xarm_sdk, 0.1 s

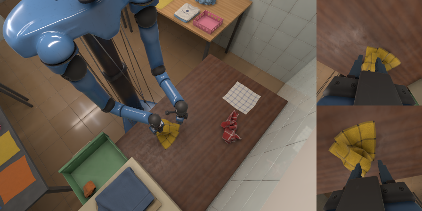R 385 -69 106, 0 1 -100, -7 -100 -1, 50. L 453 90 139, 1 1 -100, 51 -86 -1, 40. Base. Camera 686 -232 1232, -35 24 -90, 70 71 -8
right.set_servo_cartesian([384.9, -69.1, 106.4, -179.6, 0.2, -3.9])
right.set_gripper_position(451)
left.set_servo_cartesian([452.8, 89.8, 138.7, -179.6, -0.7, 30.9])
left.set_gripper_position(359)
base.move(0.0, 0.0, 0.0)

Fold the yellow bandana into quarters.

right.set_servo_cartesian([422.9, -75.6, 102.1, -180.3, -0.1, -4.6])
left.set_servo_cartesian([452.6, 84.3, 114.4, -180.0, -0.2, 31.1])
base.move(0.0, 0.1, 0.0)
